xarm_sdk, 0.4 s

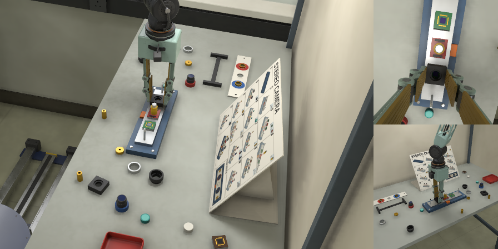R 638 374 866, 1 -1 -100, -100 0 -1, 43. Base. Camera 890 -829 1851, -9 74 -67, 98 19 8
arm.set_servo_cartesian([637.9, 373.6, 866.5, -179.4, -0.3, -90.1])
arm.set_gripper_position(207)
base.move(0.0, 0.0, 0.0)

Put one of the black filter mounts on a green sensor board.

arm.set_servo_cartesian([639.0, 372.3, 864.0, -178.9, 0.6, -90.1])
arm.set_gripper_position(160)
